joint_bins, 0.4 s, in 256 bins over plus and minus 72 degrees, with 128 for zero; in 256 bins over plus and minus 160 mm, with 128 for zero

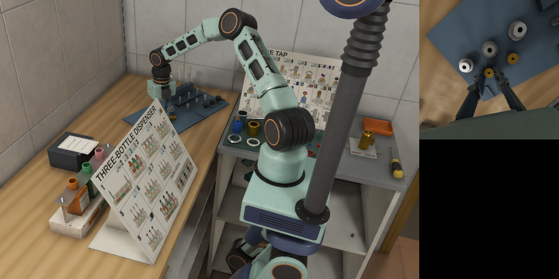R joints 48 56 29 78 -30 53 -153, 544 -300 882, 0 -1 -100, -62 -78 0, 24. Torso joints 391. Base. Camera -11 902 1722, 23 -79 -57, -95 -32 7

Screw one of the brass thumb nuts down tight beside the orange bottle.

128 127 128 128 128 129 128 32 128 128 128 128
